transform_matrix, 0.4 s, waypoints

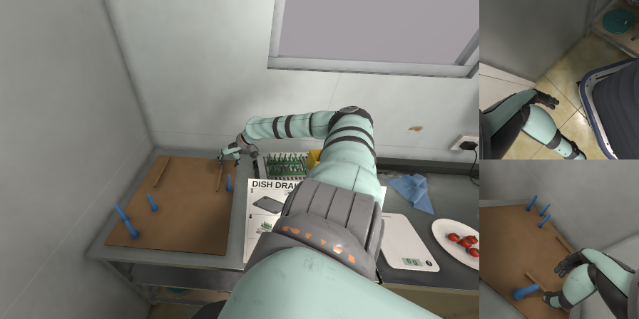R 370 -540 967, 2 -3 -100, 91 41 1, 36, tips 13 15 104, 17 63 105, 4 64 105. L 86 275 537, -56 -40 -73, -67 -29 68, 81, tips 13 10 103, 18 -89 104, 3 -90 105. Base. Head -58 41. Camera 50 -74 1496, 38 -65 -66, -85 -52 2
right matrix: -0.409 0.912 0.023 0.370 0.912 0.409 -0.032 -0.540 -0.039 0.008 -0.999 0.967; gripper: 0.036; thumb: 0.013 0.015 0.104; index: 0.017 0.063 0.105; middle: 0.004 0.064 0.105
left matrix: 0.479 -0.674 -0.563 0.086 -0.872 -0.289 -0.395 0.275 0.104 0.680 -0.726 0.537; gripper: 0.081; thumb: 0.013 0.010 0.103; index: 0.018 -0.089 0.104; middle: 0.003 -0.090 0.105
base: 0.000 0.000 0.000
head: -1.019 0.709

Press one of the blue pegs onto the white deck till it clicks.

right matrix: -0.365 0.931 0.002 0.369 0.931 0.365 0.001 -0.536 0.001 0.002 -1.000 0.929; index: 0.017 0.064 0.105
left matrix: 0.479 -0.673 -0.564 0.086 -0.872 -0.288 -0.396 0.275 0.104 0.681 -0.725 0.538
base: 0.000 0.000 0.001
